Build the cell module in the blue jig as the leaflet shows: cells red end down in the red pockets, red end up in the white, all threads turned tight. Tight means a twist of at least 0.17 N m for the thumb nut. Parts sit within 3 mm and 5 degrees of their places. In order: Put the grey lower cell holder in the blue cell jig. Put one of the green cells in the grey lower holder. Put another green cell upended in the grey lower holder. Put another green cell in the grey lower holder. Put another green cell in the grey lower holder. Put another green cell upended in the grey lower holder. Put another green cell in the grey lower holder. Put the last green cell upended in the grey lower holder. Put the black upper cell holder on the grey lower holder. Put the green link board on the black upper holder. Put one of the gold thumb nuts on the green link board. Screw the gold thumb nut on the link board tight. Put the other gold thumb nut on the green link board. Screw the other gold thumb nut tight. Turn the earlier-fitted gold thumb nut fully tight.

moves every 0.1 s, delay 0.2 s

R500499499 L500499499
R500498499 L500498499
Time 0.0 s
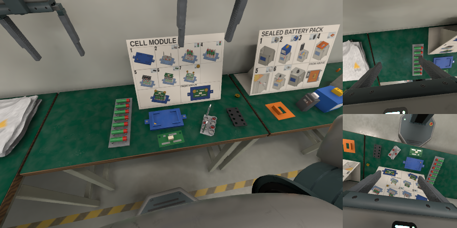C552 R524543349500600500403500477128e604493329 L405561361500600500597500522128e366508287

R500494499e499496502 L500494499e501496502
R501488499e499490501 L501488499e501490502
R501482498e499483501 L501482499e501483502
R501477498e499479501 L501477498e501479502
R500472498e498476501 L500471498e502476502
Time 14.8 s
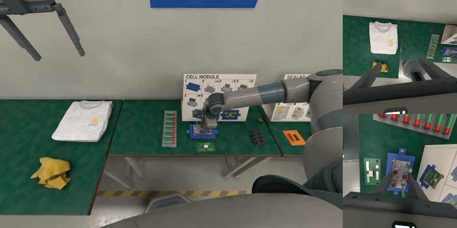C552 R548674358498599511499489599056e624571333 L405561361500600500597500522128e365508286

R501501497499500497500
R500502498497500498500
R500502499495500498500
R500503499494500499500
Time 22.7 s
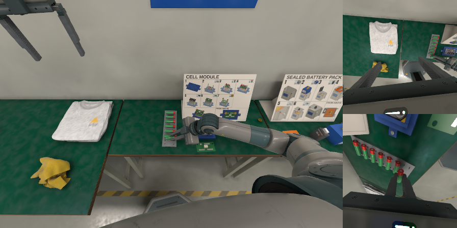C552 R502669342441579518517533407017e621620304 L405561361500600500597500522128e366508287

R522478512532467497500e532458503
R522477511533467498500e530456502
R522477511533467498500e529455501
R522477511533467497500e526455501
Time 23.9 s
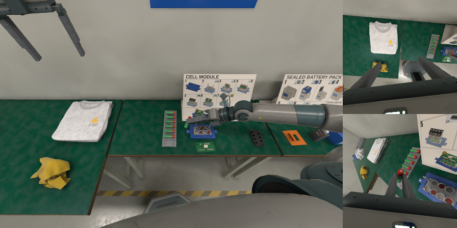C552 R523647354423560520563568536017e647578304 L405561361500600500597500522128e365508287

R514493505520480498500e504504491
R515495506520479498500e503513488
R517497506522477498500e502521485
R520499507526474498500e500522487
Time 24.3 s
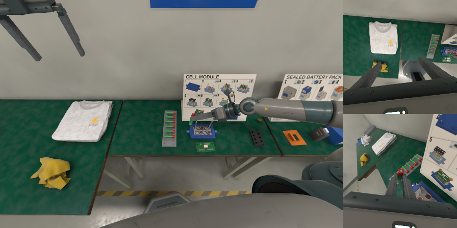C552 R528645356420558516554556563017e649574303 L405561361500600500597500522128e365508287

R523501508529471498500e499519491
R524503509530470498500
R522504508528472498500
R518504507524477498500
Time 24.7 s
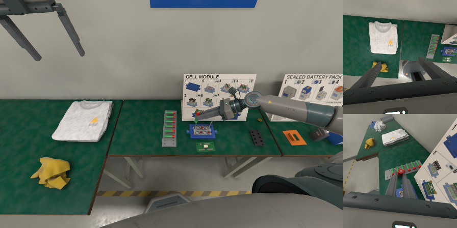C552 R536644359418556507527528592017e650581298 L405561361500600500597500522128e365508287

R513503505517484498500
R507501502509491499500
hold
hold
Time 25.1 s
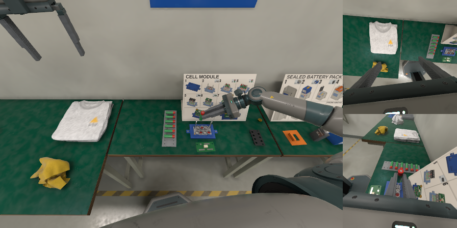C552 R542646362418557500501502600017e649584297 L405561361500600500597500522128e365508287

hold
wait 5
R498513498
R497527498
R497542498
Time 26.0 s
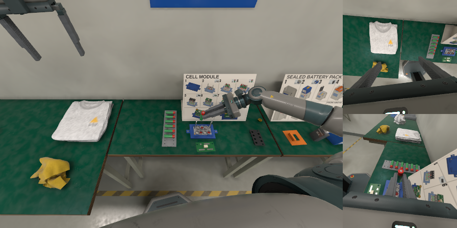C552 R542646362418557499499500600017e649584298 L405561361500600500597500522128e365508287

R499548500
R499543499
R500533499
R500522499
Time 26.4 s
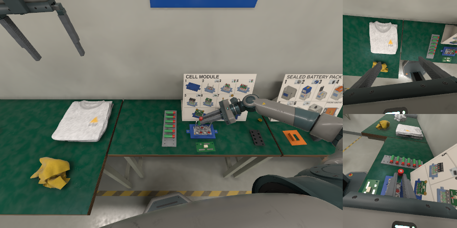C552 R542661362417556499499500600017e645591298 L405561361500600500597500522128e365508287

R500516499
R500509499
R500503499500500499500
hold
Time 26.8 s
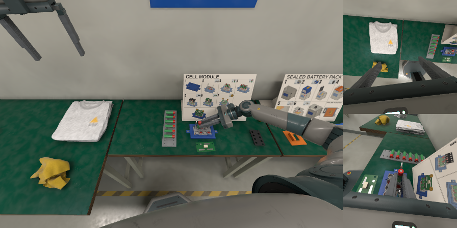C552 R542670362418557499499500600017e642597298 L405561361500600500597500522128e365508287

hold
hold
R499499499500500500510
R499499499500500500508
hold
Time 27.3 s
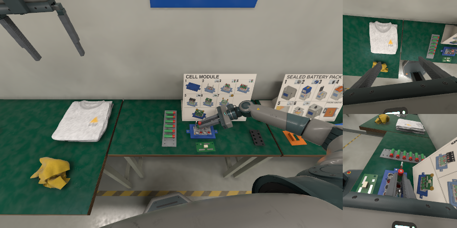C552 R542670362418557499499500600017e642598298 L405561361500600500597500522128e365508287

R500499499
hold
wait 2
R507487499500500499500
R514473499500500496500
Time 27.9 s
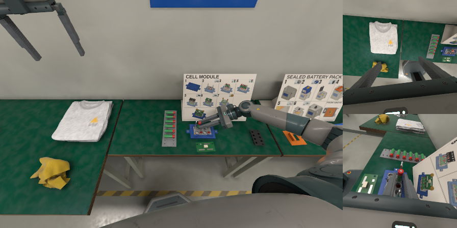C552 R542670362418557499499500600025e642598298 L405561361500600500597500522128e365508287

R517454499500500488500
R512445496500500479500
R494453493499500473500
R475470490499500470500
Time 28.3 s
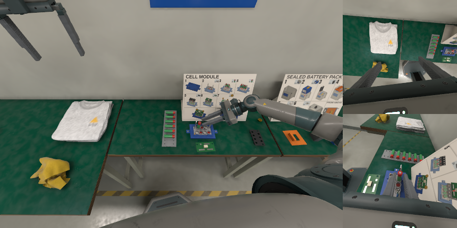C552 R545662362421562499499501600025e646590298 L405561361500600500597500522128e365508287

R460484489499501469500
R450493489500501468500
R444499487500501467500
R440502486500501467500
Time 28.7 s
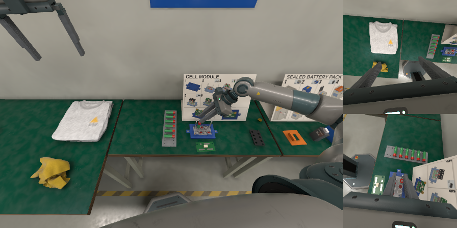C552 R537649359451587498500502600025e643582309 L405561361500600500597500522128e365508287

R440503485501501468500e394506576
R444508484501501468500e388486571
R448514485500500468500e383473562
R454524486500500467500e379481545
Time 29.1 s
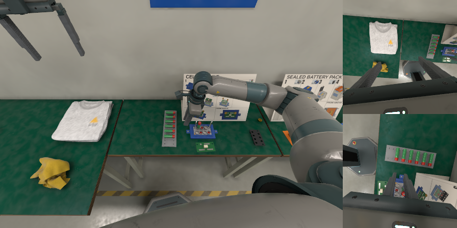C553 R519650354484599499501502600025e612590334 L405561361500600500597500522128e365508286

R460536488500500467500e379492527
R468543489500501471500e391500511
R479541493500501480500e420499502
R490532496501500489500e453501498
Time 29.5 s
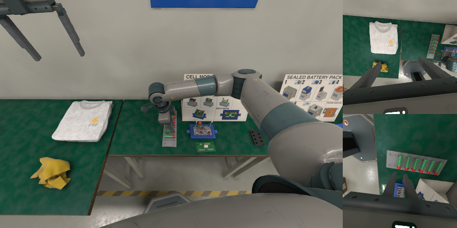C552 R501661349529596499502501600025e571583352 L405561361500600500597500522128e366508286

R498518498
hold
hold
hold
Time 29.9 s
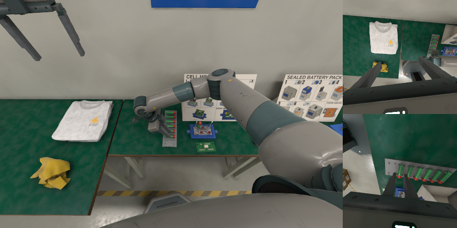C552 R497672347543590499502500600025e549583352 L406561361500600500597500522128e366508286

hold
hold
hold
R502500500
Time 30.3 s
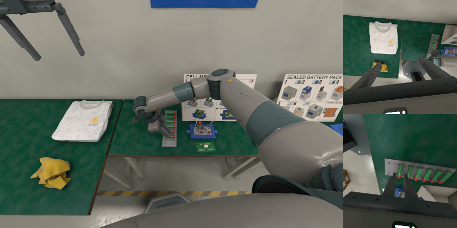C552 R497672347543590499502500600025e549583352 L405561361500600500597500522128e366508286

hold
hold
hold
R502508499
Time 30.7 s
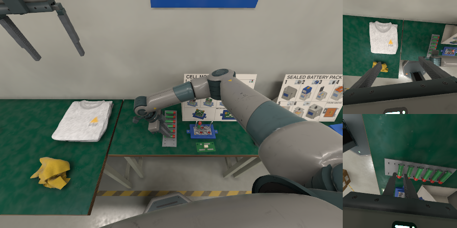C552 R497672348542591499502500600025e549584352 L405561361500600500597500522128e366508286

R502516499
R502520499
R501517499
R501510500
hold
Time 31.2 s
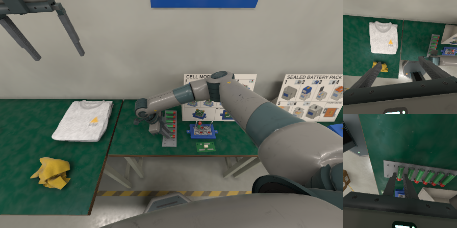C552 R497676348543590499502500600025e549586351 L405561361500600500597500522128e366508286

hold
hold
R501500499500500500475
hold
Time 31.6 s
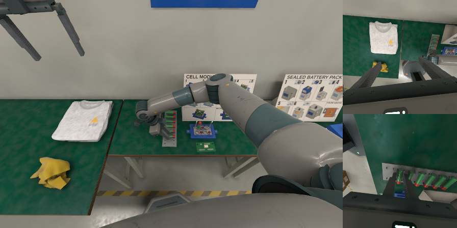C552 R497679348543591499502500600025e548588351 L405561361500600500597500522128e366508286

hold
hold
R501499499
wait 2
R503486500500500502500
R507474501500500506500
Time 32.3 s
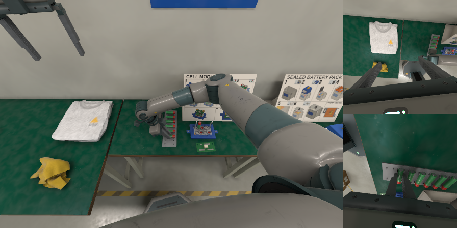C552 R497679348543590499502500600017e548588351 L405561361500600500597500522128e366508286

R517465504500500516500e555470511
R528464507500500525500
R536467507500500531500
R539470504499500533500
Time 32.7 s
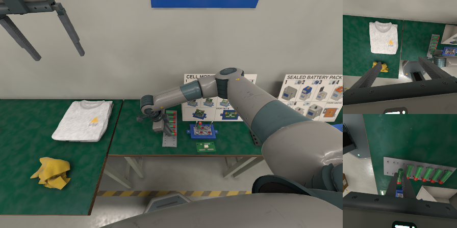C553 R501671349532595500502499600017e557583353 L406561361500600500597500522128e367508286

R539473503500500534500
R539475499500500534500
R539477495500499533500
R540479492500499533500
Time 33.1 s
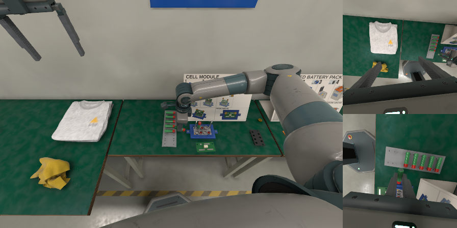C553 R513661351492600500502500600017e596575348 L405561361500600500597500522128e365508286

R537481496500499531500
R535483501501500529500
R532485506501500528500
R531487510501500527500
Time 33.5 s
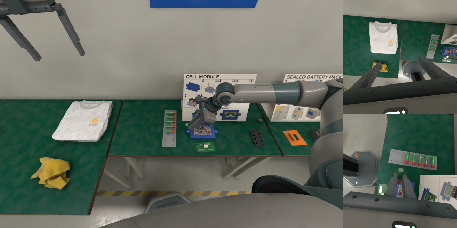C552 R526654349454589499500501600017e632573325 L405561361500600500597500522128e365508287

R529489515501500526500
R528491519501500525500e517511468
R527491520501500524500
R526491519501500523500
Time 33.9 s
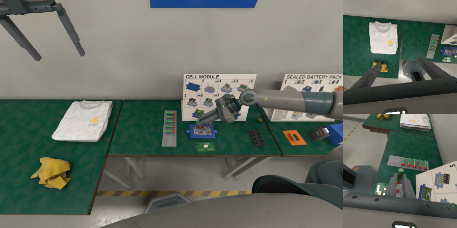C552 R536650353431572499499501600016e648570307 L405561361500600500597500522128e365508287

R524491519501500522500
R516492514501500516500
R507495507501500509500
hold
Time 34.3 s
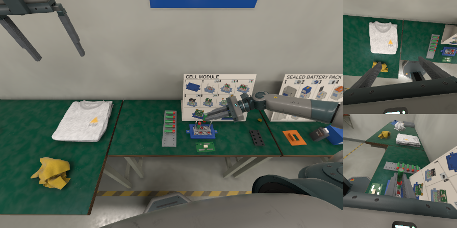C552 R547647361412547499499501600017e650576299 L405561361500600500597500522128e365508287

hold
R499498498
hold
hold
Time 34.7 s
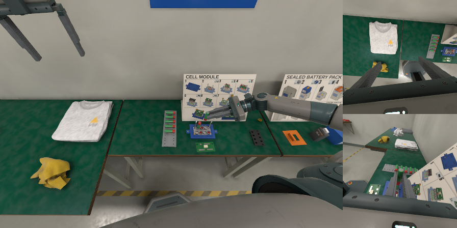C552 R548647362409542499499500600017e650578299 L405561361500600500597500522128e365508287

hold
R498498498
hold
hold
hold
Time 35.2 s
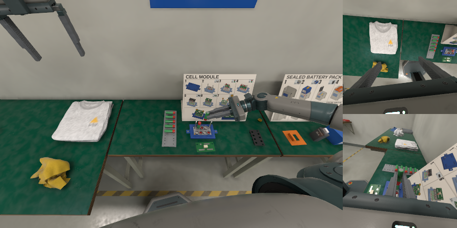C552 R548646362409543499499500600017e650578299 L405561361500600500597500522128e365508287

R499513499
R498528499
R498543499
R499548499
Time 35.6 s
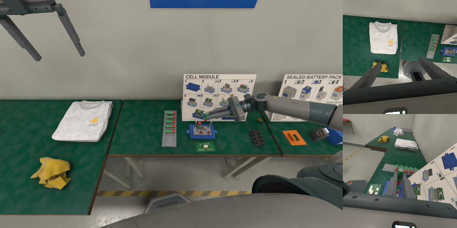C552 R548649362410543499499500600017e650578299 L405561361500600500597500522128e365508287

R500542499
R500532498
R500522499
R499516499
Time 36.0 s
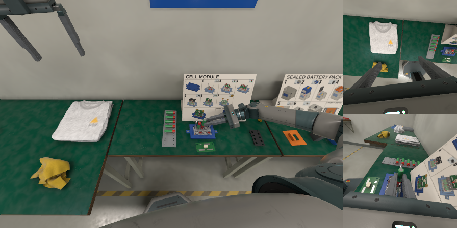C552 R547664362409542499499500600017e645588301 L405561361500600500597500522128e365508286

R499509499
hold
hold
hold
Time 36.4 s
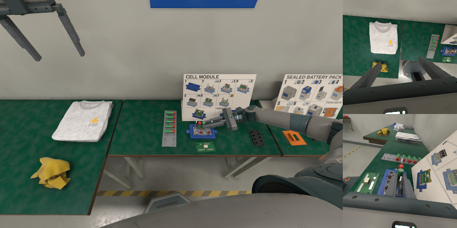C552 R547670362409542499499500600017e643592301 L405561361500600500597500522128e365508287

R500499499500500500510
R500499499500500500508
hold
hold
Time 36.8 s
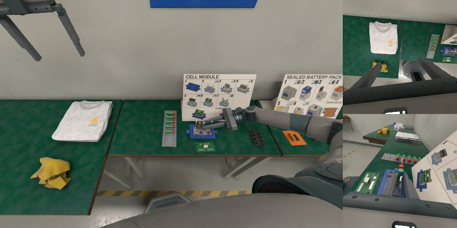C552 R548670362409543499499500600027e643592301 L405561361500600500597500522128e365508287

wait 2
R507488499
R515476499499501500500
R516461499491508501500
R509453498481516502500e520463490
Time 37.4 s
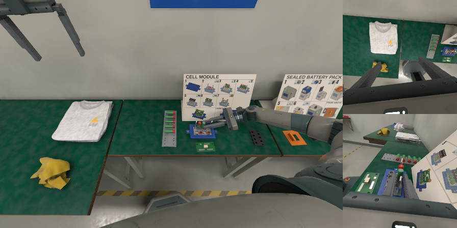C552 R549668362409542499499500600025e643592301 L405561361500600500597500522128e365508287

R495455499472524503500
R483462499466528503500
R474472499464530503500
R472479499464531503500
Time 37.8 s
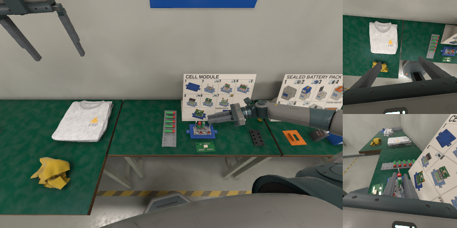C552 R551654362410542508520524595025e650580297 L405561361500600500597500522128e365508287

R472489499466529503500
R474496498469527503500
R475501498472523503500
R477504498476520502500
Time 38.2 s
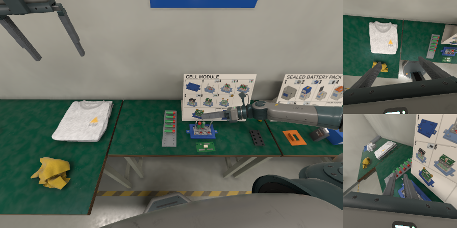C552 R541647362414546522548561563025e653573297 L405561361500600500597500522128e365508287

R479505498479518502500
R480506497481516502500
R479507497479518502500
R476510496476520502500
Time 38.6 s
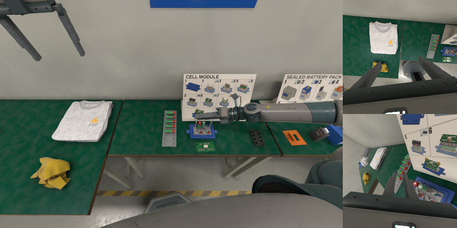C552 R533649362419551528558576528025e650569304 L405561361500600500597500522128e365508287

R474512497472523501500
R471515496468526501500
R468517495466529501500
R467520493464530501500
